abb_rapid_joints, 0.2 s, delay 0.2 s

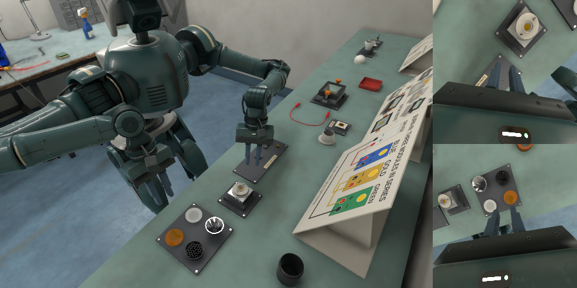R joints 123 75 -112 141 -95 84 72, 353 -271 158, 33 -4 -94, -13 -99 -1, 24. L joints 74 27 -74 108 -105 89 15, 432 27 86, 12 -21 -97, -88 -47 -1, 19. Torso joints 325. Base. Camera 714 -489 671, -48 58 -66, 79 62 -3
T_ROB_R: MoveAbsJ [123.2,75.4,-111.7,140.9,-95.4,84.0,72.4], vmax, fine, tool0;
T_ROB_R: g_MoveTo 24.3;
T_ROB_L: MoveAbsJ [73.7,27.3,-73.5,108.2,-105.4,89.2,15.2], vmax, fine, tool0;
T_ROB_L: g_MoveTo 19.1;
Set_torso [325.1];
Set_base [0.0,0.0,0.0];

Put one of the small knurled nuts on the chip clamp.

T_ROB_R: MoveAbsJ [123.2,75.3,-111.7,140.9,-95.4,84.0,72.5], vmax, fine, tool0;
T_ROB_L: MoveAbsJ [72.5,42.1,-72.8,115.3,-100.0,92.6,3.3], vmax, fine, tool0;
Set_base [-0.2,-0.3,0.0];
